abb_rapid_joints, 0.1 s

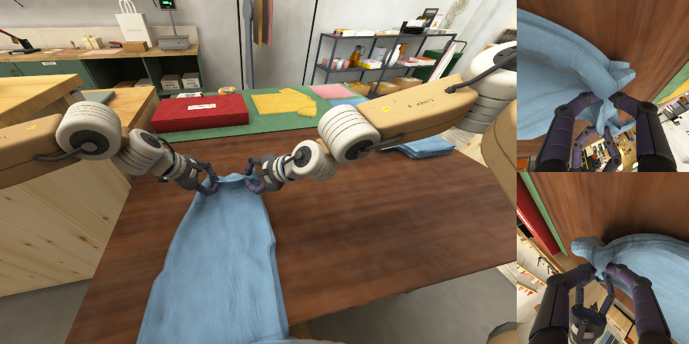R joints 114 26 -115 119 -35 -28 -16, 472 -47 880, 55 49 -67, -77 0 -64, 3, tips 0 -13 144, 0 6 142. L joints 95 25 -87 97 -60 -9 -26, 494 47 857, 33 -48 -81, 93 0 38, 0, tips 0 11 144, 0 -6 142. Torso joints 375. Base. Camera 117 -15 1248, 71 -13 -69, -18 -98 0
T_ROB_R: MoveAbsJ [113.5,26.3,-114.6,119.5,-34.9,-27.8,-16.3], vmax, fine, tool0;
T_ROB_R: g_MoveTo 2.5;
T_ROB_R: Set_thumb [0.0,-13.2,144.0];
T_ROB_R: Set_index [0.0,5.9,141.8];
T_ROB_L: MoveAbsJ [95.0,24.7,-86.5,96.8,-59.6,-8.6,-25.8], vmax, fine, tool0;
T_ROB_L: g_MoveTo 0.4;
T_ROB_L: Set_thumb [0.0,11.4,143.8];
T_ROB_L: Set_index [0.0,-5.7,142.5];
Set_torso [375.3];
Set_base [0.0,0.0,0.0];

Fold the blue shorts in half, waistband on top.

T_ROB_R: MoveAbsJ [113.5,26.4,-114.6,119.6,-34.8,-27.8,-16.4], vmax, fine, tool0;
T_ROB_R: g_MoveTo 0.0;
T_ROB_R: Set_thumb [0.0,13.2,128.8];
T_ROB_R: Set_index [0.0,-26.6,119.9];
T_ROB_L: MoveAbsJ [95.6,23.0,-86.6,92.1,-61.0,-4.6,-26.8], vmax, fine, tool0;
T_ROB_L: g_MoveTo 0.0;
T_ROB_L: Set_thumb [0.0,4.8,140.8];
T_ROB_L: Set_index [0.0,1.3,139.0];
